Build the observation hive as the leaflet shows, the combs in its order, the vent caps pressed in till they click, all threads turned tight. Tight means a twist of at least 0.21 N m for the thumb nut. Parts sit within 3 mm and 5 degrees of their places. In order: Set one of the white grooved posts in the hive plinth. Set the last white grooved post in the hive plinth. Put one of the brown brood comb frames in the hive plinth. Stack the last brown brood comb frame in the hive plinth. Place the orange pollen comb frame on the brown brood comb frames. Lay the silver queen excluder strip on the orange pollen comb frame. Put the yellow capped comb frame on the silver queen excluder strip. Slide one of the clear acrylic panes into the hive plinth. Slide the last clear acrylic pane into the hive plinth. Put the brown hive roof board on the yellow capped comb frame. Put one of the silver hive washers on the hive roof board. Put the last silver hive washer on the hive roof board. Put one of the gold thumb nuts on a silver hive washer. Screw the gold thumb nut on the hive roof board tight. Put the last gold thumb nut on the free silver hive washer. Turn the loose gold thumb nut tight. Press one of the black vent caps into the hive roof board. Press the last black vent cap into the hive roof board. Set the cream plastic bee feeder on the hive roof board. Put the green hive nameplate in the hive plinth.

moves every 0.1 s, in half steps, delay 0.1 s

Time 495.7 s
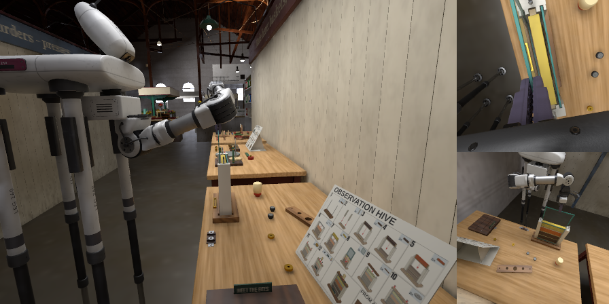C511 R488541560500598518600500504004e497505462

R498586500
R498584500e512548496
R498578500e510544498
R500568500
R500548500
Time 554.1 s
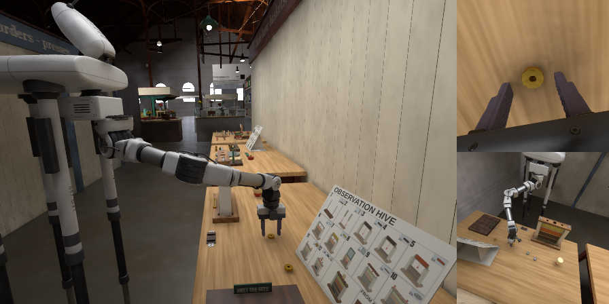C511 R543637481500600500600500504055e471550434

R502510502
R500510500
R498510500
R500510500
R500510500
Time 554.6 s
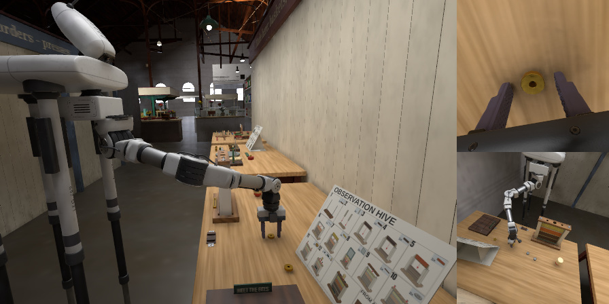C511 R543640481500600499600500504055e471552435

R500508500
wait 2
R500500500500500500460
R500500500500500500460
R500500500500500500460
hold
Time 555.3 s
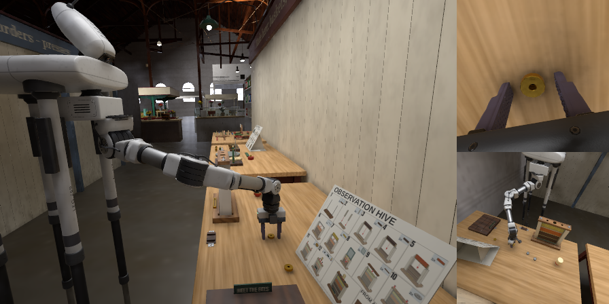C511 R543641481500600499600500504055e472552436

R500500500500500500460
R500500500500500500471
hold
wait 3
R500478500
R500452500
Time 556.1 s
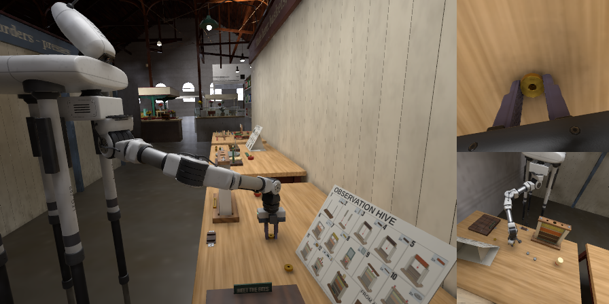C511 R543640481500600499600500504027e471551435

R500422500
R500404500
R502394500
R500394500
R500392502
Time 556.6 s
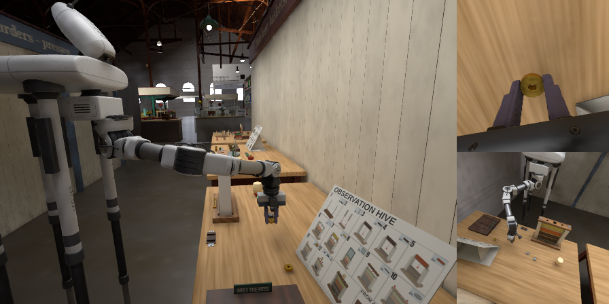C511 R543617481501600499600499504027e471538430

R498392504
R488392512
R477394521
R463400535
R450408548
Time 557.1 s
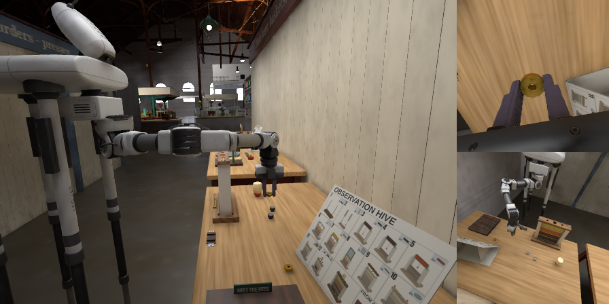C511 R541591484501600499600499504027e469525429

R438422562
R427432569
R421440575
R421442577
R419444577
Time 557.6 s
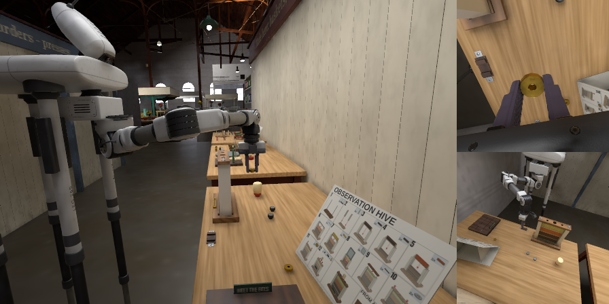C511 R521569502501600499600499504027e468510430

R419444577
R423446575
R427450571
R438458562
R450468548
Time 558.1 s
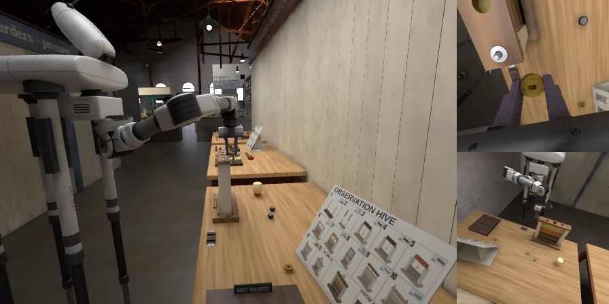C511 R500554522500600498600500504027e469500439

R469486531502500500500
R483504515
R494508506
hold
hold
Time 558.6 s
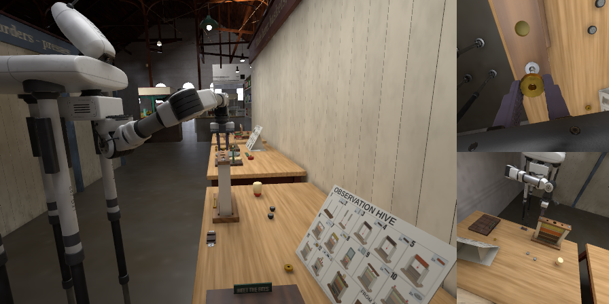C511 R494552528500600499600500504027e469499441

hold
R502502498504500500500
R500506498514500501500
R500508498520500503500
R500508498514500503500
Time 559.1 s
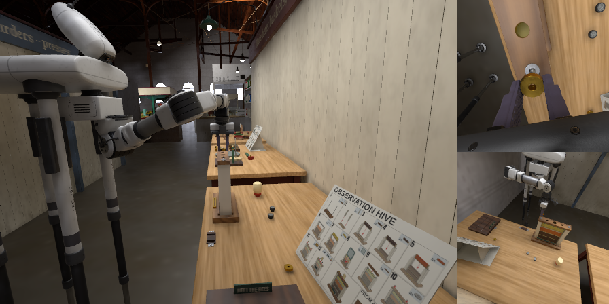C511 R494554527500600508600500504027e468503437

R500510500
R500510502
R500510500
R500512500
R500512500
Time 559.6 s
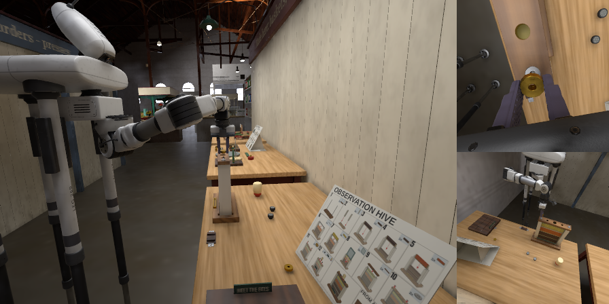C511 R494557527499600510600501504027e469505435

R500510500
R500510500
R500510500
R500510500
R500512500
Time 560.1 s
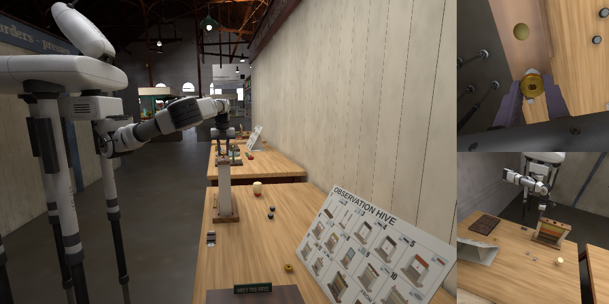C511 R494559527499600510600500504027e469506435

R498512500
R498510500
R500510500
R500510500
R500510500
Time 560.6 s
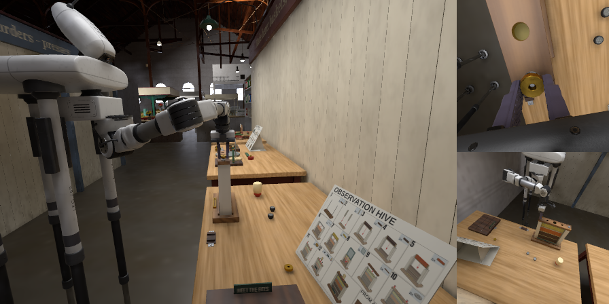C511 R494562527499600510600500504027e469507435

R500500500
hold
hold
hold
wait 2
R500500500500542504500
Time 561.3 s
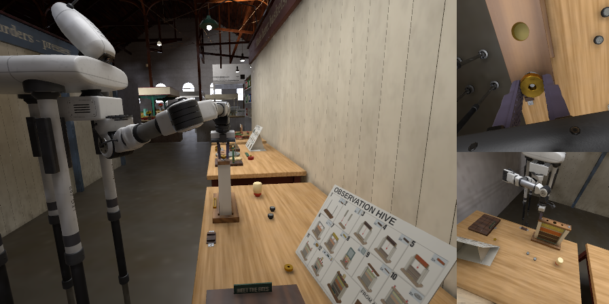C511 R494562527499600510600500504027e469507435

R498500500502586508500
R498500500502604510500e490474500
R500500500500604512500e498496500
R500500500500604512500
R502500500500606512500e502508498
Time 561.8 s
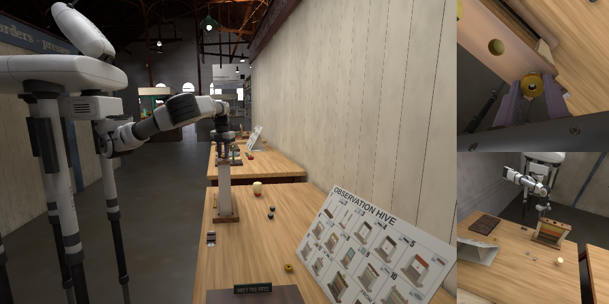C511 R494562528499599510579507439027e468503435

R502500500500606510500e502506498
R502500498500606510500e498494500
R504500498500606510500e500500500
R504502498500606512500
R504502496500604512500e500504498
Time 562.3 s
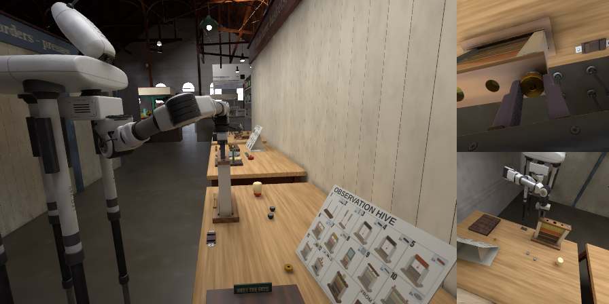C511 R494562528499599511481511402027e468503435

R504502496500604510500e500502500
R504502496498606512500e500504496
R504502494498606512500e500502498
R504502494498606512500
R502502492498598510500
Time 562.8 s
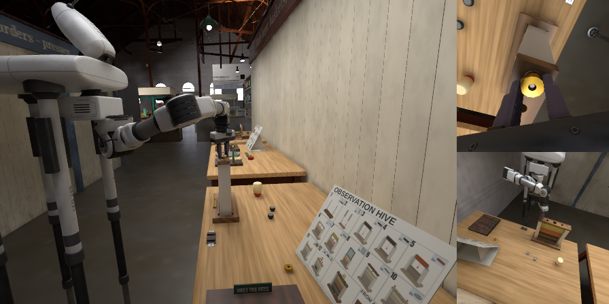C511 R494562529499599512412505452027e468504435

R502502492498562506500
hold
R500502492498504502500
hold
hold
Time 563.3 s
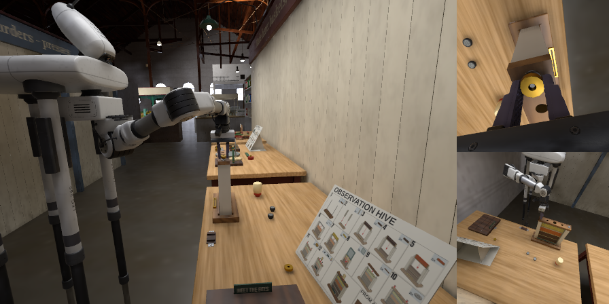C511 R494562529499599512400500498027e466499436

R500500498500500500500
hold
hold
R500500498
R500500500500500500500
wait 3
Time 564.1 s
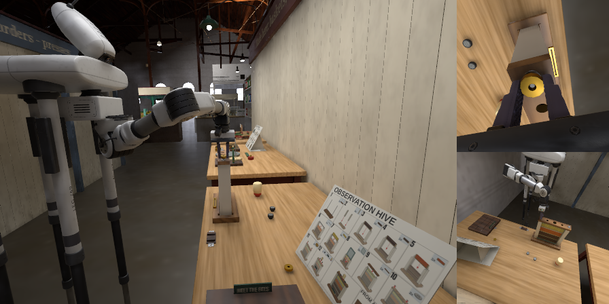C511 R494562529500599512400500499027e467499436

R500500500500500500511
R500502496500498500500
R500502492498496500500
hold
R500502498498492498500
R500500500500456494500
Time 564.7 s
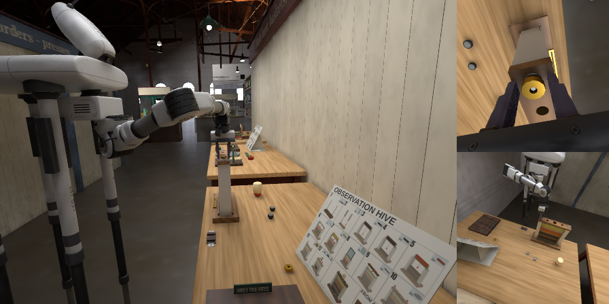C511 R494562528500599511400500496038e466499436

R500500500500418492500
R500500500500400490500
R500500500500396488500e514540499
R500500500500396488500
R500502500500396488500
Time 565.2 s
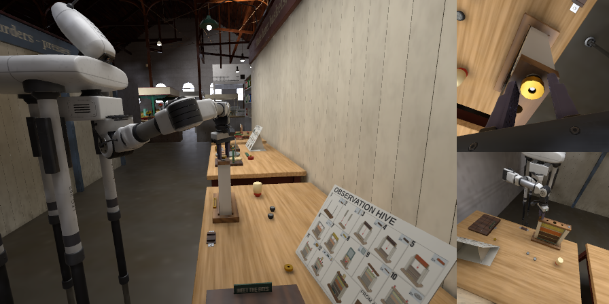C511 R494562528499599511440508420038e469508435

R500500500500396488500
R498500500498396488500
R500500500498396488500e510530504
R500500500500396490500
R500502500500396490500
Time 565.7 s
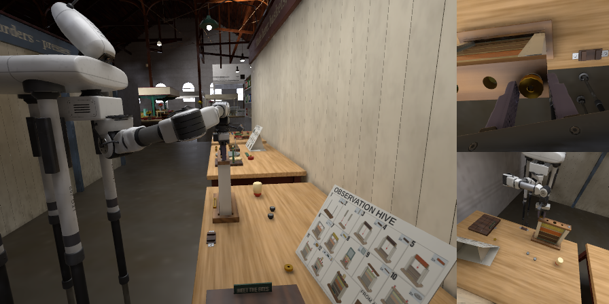C511 R494562528499599510533510406038e472516435

R500500500500396488500
R500500500500396488500
R500500500500396488500
R500500500500396490500e508528508
R500500500500396490500
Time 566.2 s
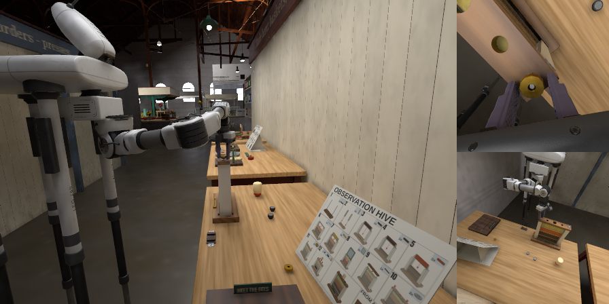C511 R494562528499599510594504466038e473521436

R500502500500396488500
R500500500500396488500
R500500500500396488500
R500500500500396488500
R500500502500396488500e500492502
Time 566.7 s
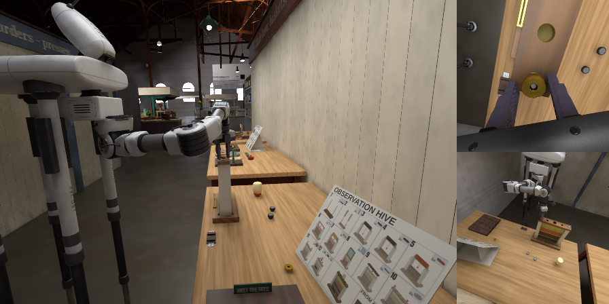C511 R494562528500599510581494559038e474527437

R500500502498396490500
R500500500498396490500
R500502500500396490500
R500500500500396488500
R500500500500396488500e496482496
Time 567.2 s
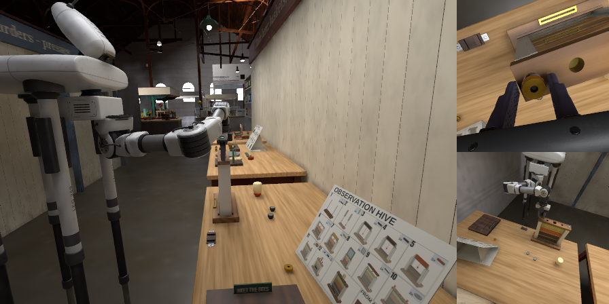C511 R494562528500599510486490598038e474529437

R500500500500396488500
R500500498500404490462
R500500500500438494500
hold
hold
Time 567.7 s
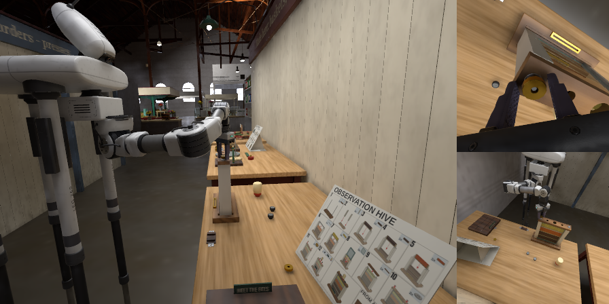C511 R494562528500599511428493569038e474528437

hold
hold
hold
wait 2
R502500498500542506500
R502500498500586510500
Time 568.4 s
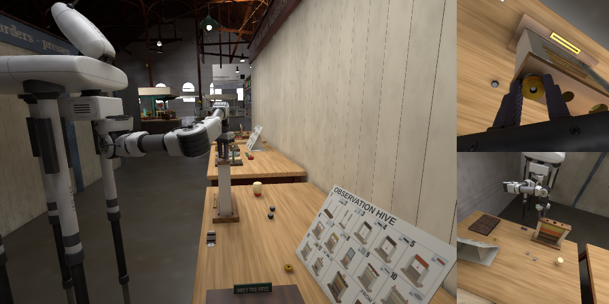C511 R494562528500599510430493571027e474527437

R502500498502604512500
R502500498502604512500
R502500498502604512500
R502500498502606512500
R502500496502606512500
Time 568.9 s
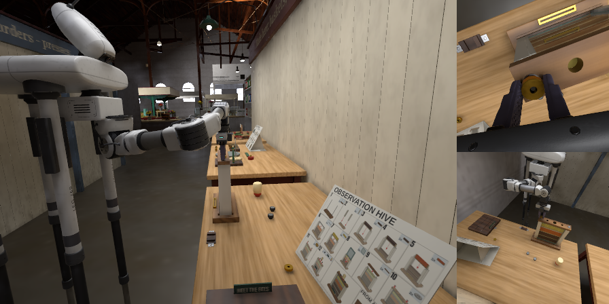C511 R494562528500600510527490596028e473521436

R502500496500606512500
R502500496500606512500
R502500496500604510500
R502500496500604510500
R500500494498606512500
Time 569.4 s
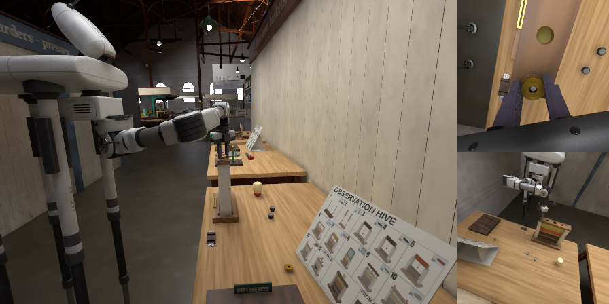C511 R494562528500599511591496541027e472516435

R500500494498606512500
R500500494497604514500
R500500496499604514500
R500500496499606514500
R498500496499606514500
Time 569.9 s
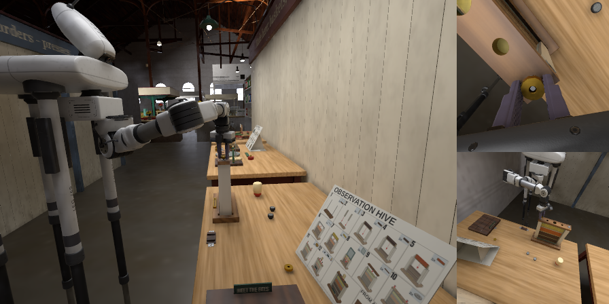C511 R494562528501599510580505440027e469506435

R498500496501604516500e494484500
R498500496501604514500e498498498
R498500496501606514500
R498500496501606514500e498502496
R498500496502604512500e500504498
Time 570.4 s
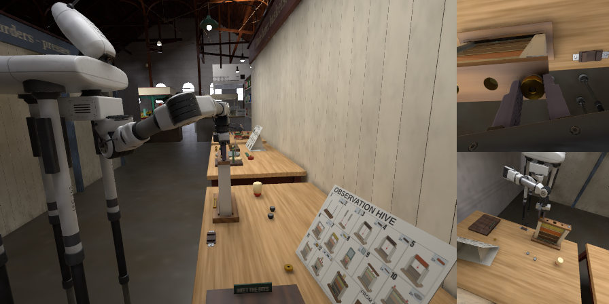C511 R494563528500599510495510401028e468503436

R500500496502604512500e500506496
R500500498502604512500e500504496
R500500498500606512500e498500496
R500500498500606512500e500506496
R500500498500604512500
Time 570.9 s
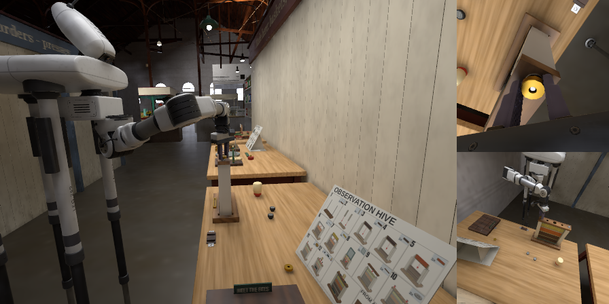C511 R494563528500599511415506448027e468504435

R500500498500596512500
R500500498500560508500
R500498498500522504500
hold
hold
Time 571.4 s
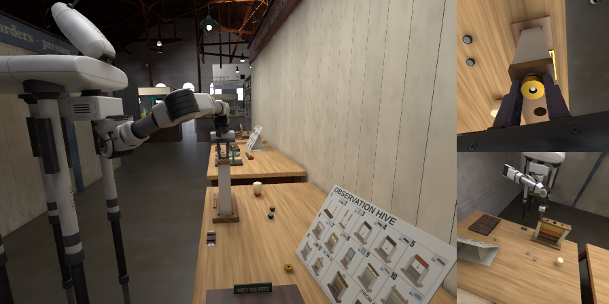C511 R494563528500599511400501492027e467500435

R500498498500500502511
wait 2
R500498498498490500500
R500498498498454496500e508520498
R498500500500418492500
R500502500500400490500
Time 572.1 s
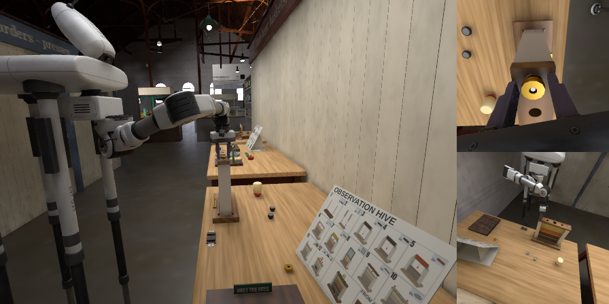C511 R494562528500599511408504461038e468504435

R500502500498396488500
R500500500498396488500e512536500
R500500500500396490500
R500500500500396490500
R500500500500396488500
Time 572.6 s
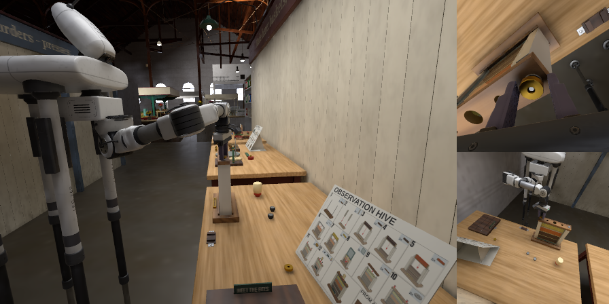C511 R494563528499599511481510402038e471513435

R498500502500396488500
R500500500500396488500
R500502500498396488500e508530502
R500500500500396488500
R500500500500396488500
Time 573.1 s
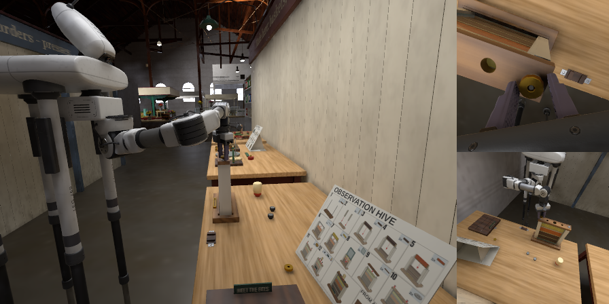C511 R494563528500599511571508430038e473520435

R500500500500396488500
R500500500498396488500
R500500500498396488500
R500500500500396490500e506526506
R500500500500396490500
